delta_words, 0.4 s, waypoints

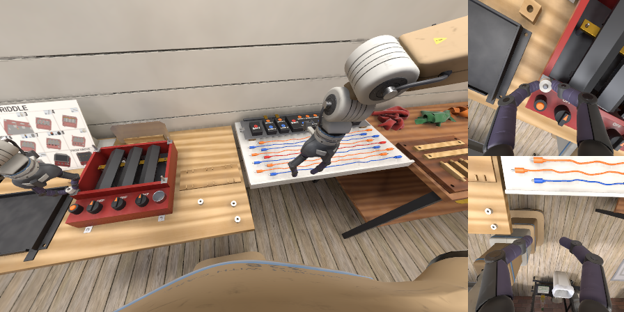R 221 407 271, 0 100 -1, 99 0 14, 45, tips 0 -31 146, 0 30 146. L -578 496 259, -11 98 14, 78 0 63, 14, tips 0 15 145, 0 -16 146. Base. Camera 1456, 0 77 64, 100 0 0

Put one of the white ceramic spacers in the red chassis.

R right 0 tipaway 0 close 1t500500500i500500500 L left 1 down 11 close 14t500484493i500524489 B500500500
